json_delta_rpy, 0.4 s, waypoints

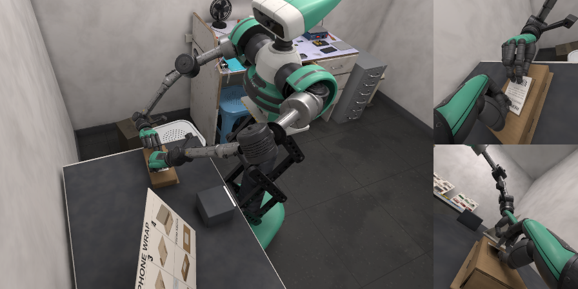R 483 -58 60, -2 82 -58, -2 58 82, 17, tips 15 30 124, 24 62 126, 6 61 125, -10 41 63, -22 40 56. L 492 8 46, -4 -20 -98, -75 66 -10, 0, tips 21 -44 80, 17 -47 124, 6 -43 74, -10 -40 66, -22 -39 59. Base. Camera 677 828 995, -34 -64 -69, -91 40 9

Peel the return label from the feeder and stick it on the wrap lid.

{"right": {"position": {"x": 0.2, "y": -15.9, "z": 0.4}, "grip": 0.17, "thumb": {"thumb_x": 0.3, "thumb_y": 0.6, "thumb_z": 0.0}, "index": {"index_x": 0.0, "index_y": 0.1, "index_z": 0.0}, "middle": {"middle_x": 0.0, "middle_y": -0.1, "middle_z": 0.0}, "ring": {"ring_x": 0.0, "ring_y": 0.0, "ring_z": 2.0}, "little": {"little_x": 1.2, "little_y": -0.1, "little_z": 3.4}}, "left": {"position": {"x": -0.2, "y": 0.7, "z": -2.8}, "rotation": {"roll": 0.2, "pitch": 0.1, "yaw": 0.0}, "thumb": {"thumb_x": 0.2, "thumb_y": 0.3, "thumb_z": 0.6}, "index": {"index_x": -1.0, "index_y": -6.0, "index_z": 2.0}, "middle": {"middle_x": -0.4, "middle_y": -0.1, "middle_z": -0.3}, "ring": {"ring_x": 0.0, "ring_y": 0.0, "ring_z": 0.7}, "little": {"little_x": 0.3, "little_y": -0.1, "little_z": 0.7}}, "base": {"forward": -0.1, "left": 0.1, "turn_left": 0.0}}
